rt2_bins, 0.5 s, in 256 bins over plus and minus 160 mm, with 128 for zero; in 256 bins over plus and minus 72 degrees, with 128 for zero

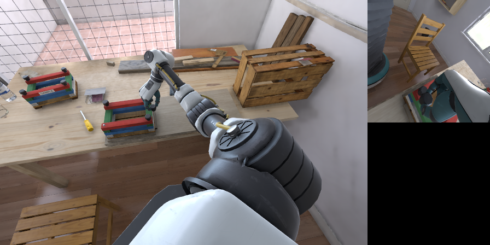R 487 -370 203, 0 0 -100, 14 99 0, 13, tips 15 27 124, 15 66 125, 7 45 62, -11 43 56, -22 42 51. Base. Head -51 54. Camera 39 -62 793, 37 -45 -81, -77 -64 0

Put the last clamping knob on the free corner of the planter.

0 129 137 128 128 128 138 255 128 128 128 128 128 128 128 128 128 128 128 128 128 128 128 128 128 128 128 128
